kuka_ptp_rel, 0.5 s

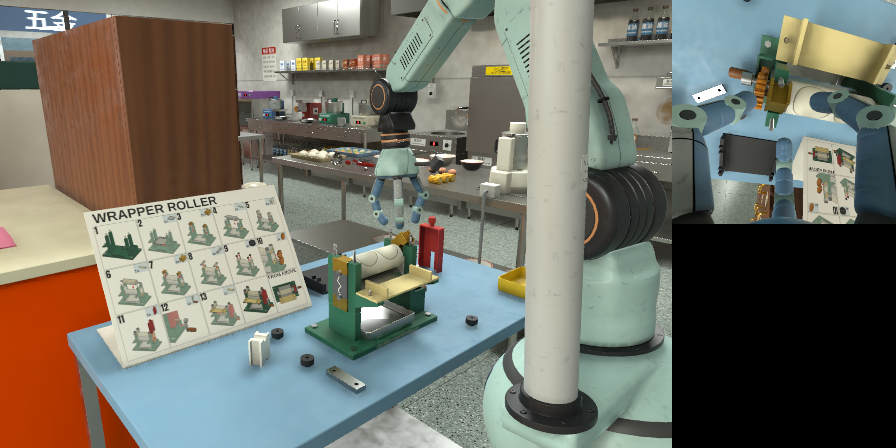R joints 11 17 109 1 56 -85, 411 -77 223, -12 2 -99, 27 96 -2, 56, tips 0 -37 146, 31 18 146, -31 18 146. Torso joints 310. Base. Camera -285 672 501, 74 -61 -27, -64 -77 0

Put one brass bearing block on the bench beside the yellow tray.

PTP_REL {A1 -2.35, A2 9.88, A3 -13.70, A4 -2.56, A5 17.86, A6 -9.67}
GRIP(61.8)
